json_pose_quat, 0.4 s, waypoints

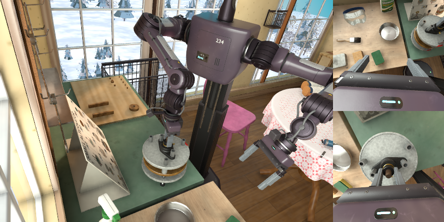R 487 53 180, 1 0 -100, -64 -77 -1, 31. L 490 393 260, 44 -36 -83, -64 -77 -1, 110. Base. Camera 1116 415 836, -70 -43 -57, -59 80 11
{"right": {"position": [0.487, 0.053, 0.180], "rotation": [0.002, -0.940, 0.341, -0.004], "gripper": 0.031}, "left": {"position": [0.490, 0.393, 0.260], "rotation": [0.098, 0.898, -0.325, 0.279], "gripper": 0.110}, "base": [0.000, 0.000, 0.000]}

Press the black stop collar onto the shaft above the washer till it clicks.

{"right": {"position": [0.488, 0.053, 0.167], "rotation": [0.001, -0.940, 0.341, -0.004], "gripper": 0.000}, "left": {"position": [0.492, 0.393, 0.259], "rotation": [0.099, 0.898, -0.325, 0.278]}}
